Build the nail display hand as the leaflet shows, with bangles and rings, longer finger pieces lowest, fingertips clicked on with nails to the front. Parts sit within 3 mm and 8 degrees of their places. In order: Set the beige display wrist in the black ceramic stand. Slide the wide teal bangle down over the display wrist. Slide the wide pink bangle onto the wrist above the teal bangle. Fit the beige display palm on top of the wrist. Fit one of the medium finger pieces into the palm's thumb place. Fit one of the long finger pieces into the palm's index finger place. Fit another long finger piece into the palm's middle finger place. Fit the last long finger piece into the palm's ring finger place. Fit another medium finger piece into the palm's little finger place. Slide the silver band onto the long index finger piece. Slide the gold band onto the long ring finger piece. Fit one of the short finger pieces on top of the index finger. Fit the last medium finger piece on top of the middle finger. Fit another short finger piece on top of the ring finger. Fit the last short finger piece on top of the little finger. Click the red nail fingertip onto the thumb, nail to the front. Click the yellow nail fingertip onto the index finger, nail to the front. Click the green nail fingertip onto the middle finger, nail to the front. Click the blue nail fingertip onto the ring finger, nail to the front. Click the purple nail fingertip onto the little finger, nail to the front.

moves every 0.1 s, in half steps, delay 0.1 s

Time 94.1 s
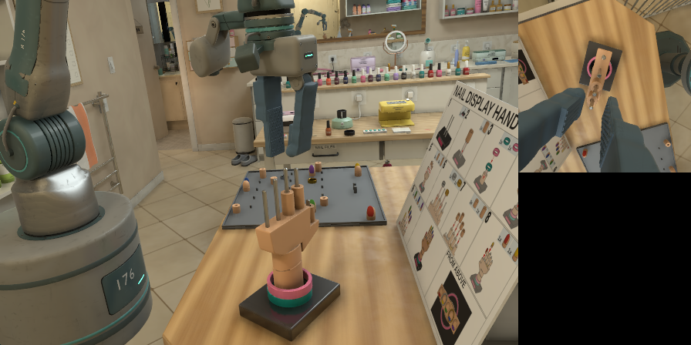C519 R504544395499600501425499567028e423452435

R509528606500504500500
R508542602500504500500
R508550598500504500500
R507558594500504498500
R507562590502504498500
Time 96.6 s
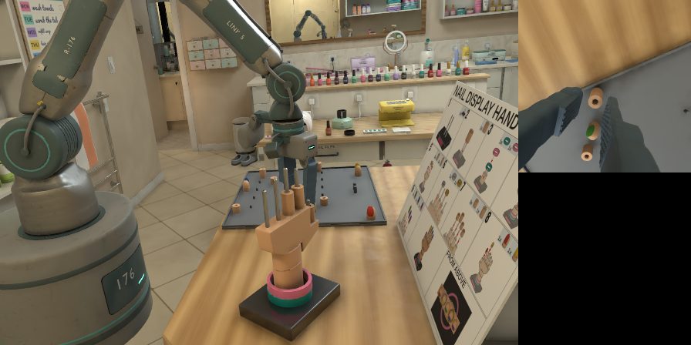C519 R511595458500600500432500574028e445462456

R498522498
R499506496
hold
hold
hold
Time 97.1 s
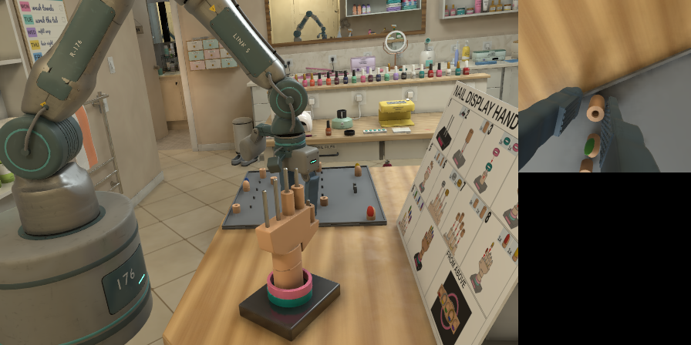C519 R511601458500600500432500574028e448465456

R498498500500500500472
hold
hold
hold
hold
hold
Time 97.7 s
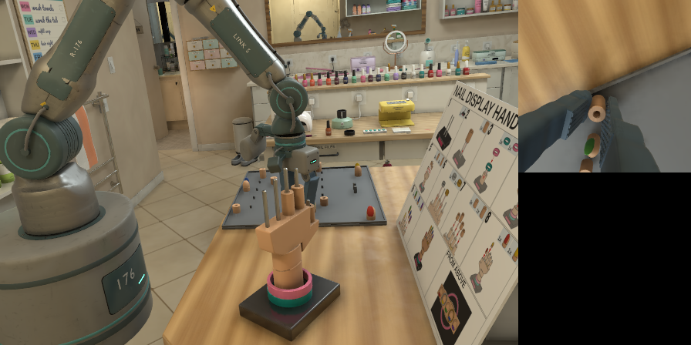C519 R511601458500600500432500574017e448465456

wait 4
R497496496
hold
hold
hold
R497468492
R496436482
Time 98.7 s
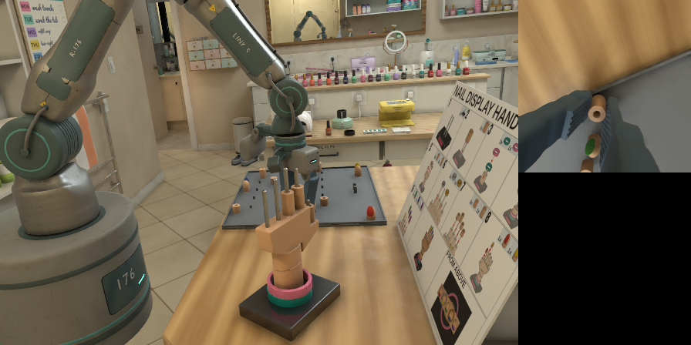C519 R511600458500600500432500574017e448465455

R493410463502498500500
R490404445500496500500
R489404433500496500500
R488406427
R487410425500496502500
